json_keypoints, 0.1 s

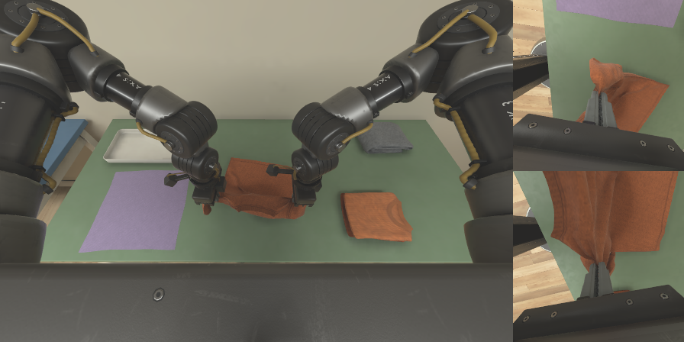R 360 -122 169, 4 0 -100, 100 -2 4, 3. L 363 127 169, 4 -1 -100, 99 -10 4, 3. Base. Head 0 57. Camera 120 0 696, 54 0 -84, 0 -100 0
{"right": {"points": [355.2, -121.8, 289.2, 348.8, -121.6, 168.8, 372.2, -122.0, 169.8]}, "left": {"points": [358.6, 128.1, 288.6, 375.0, 126.3, 169.2, 351.9, 128.7, 168.2]}, "base": [0.0, 0.0, 0.000], "head": [0.000, 1.000]}

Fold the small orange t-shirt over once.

{"right": {"points": [334.3, -120.8, 265.1, 330.5, -120.6, 144.7, 350.5, -120.9, 145.7]}, "left": {"points": [333.4, 129.6, 264.5, 349.4, 127.9, 145.2, 329.5, 129.9, 144.1]}, "head": [-0.003, 0.999]}
